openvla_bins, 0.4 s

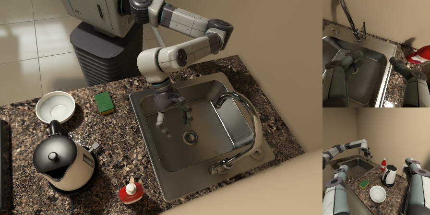R -517 -348 529, 82 55 -12, -50 61 -62, 126, tips 0 -75 146, 12 74 147, -12 74 147. L 55 69 669, 33 85 42, -78 49 -38, 60, tips 0 39 146, 12 -38 147, -12 -38 147. Camera 815, 11 -48 -87

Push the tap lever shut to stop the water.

128 128 128 128 128 128 255 128 128 128 128 128 128 128 128 128 118 122 124 129 129 131 123 128 128 128 128 128 128 128 128 128
